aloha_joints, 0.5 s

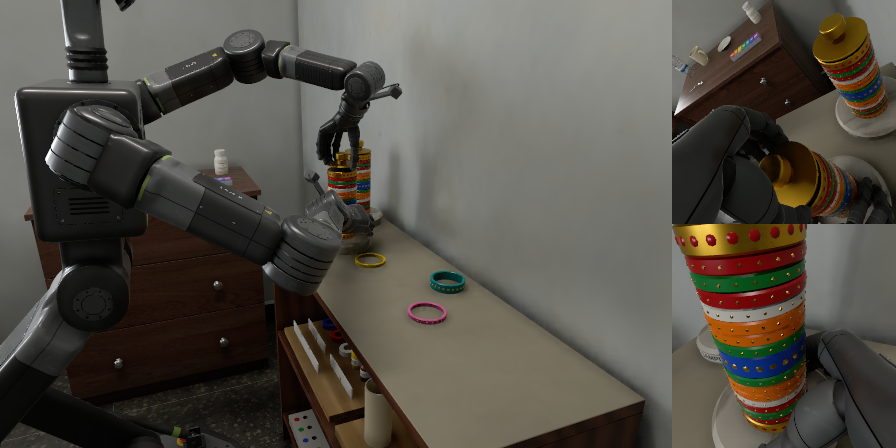R joints 62 22 -82 91 -152 30 -91, 525 105 46, -1 70 -71, 97 17 15, 96, tips 17 -11 123, 21 105 124, 4 105 125, -12 105 121, -28 102 104. L joints 116 4 -119 63 106 -111 151, 533 117 217, -1 0 -100, 23 -97 0, 65, tips 15 -7 124, 21 -86 125, 4 -88 125, -12 -83 122, -28 -85 110. Torso joints 269. Base. Camera 119 -982 475, 32 89 -34, 94 -34 -1
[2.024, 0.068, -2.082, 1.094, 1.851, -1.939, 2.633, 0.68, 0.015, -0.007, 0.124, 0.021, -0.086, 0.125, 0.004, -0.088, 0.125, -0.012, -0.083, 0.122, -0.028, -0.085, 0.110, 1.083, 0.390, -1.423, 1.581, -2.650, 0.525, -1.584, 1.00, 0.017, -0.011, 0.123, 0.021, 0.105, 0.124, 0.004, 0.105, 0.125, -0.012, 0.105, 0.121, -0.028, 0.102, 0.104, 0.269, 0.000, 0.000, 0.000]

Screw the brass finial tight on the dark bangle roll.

[2.075, 0.118, -2.090, 1.263, 1.758, -1.831, 2.475, 0.51, 0.016, -0.021, 0.124, 0.020, -0.076, 0.125, 0.004, -0.082, 0.125, -0.012, -0.081, 0.122, -0.028, -0.083, 0.110, 1.082, 0.391, -1.430, 1.577, -2.644, 0.522, -1.587, 0.89, 0.011, -0.005, 0.124, 0.021, 0.105, 0.124, 0.004, 0.105, 0.125, -0.013, 0.092, 0.124, -0.028, 0.103, 0.103, 0.270, 0.000, 0.000, 0.000]
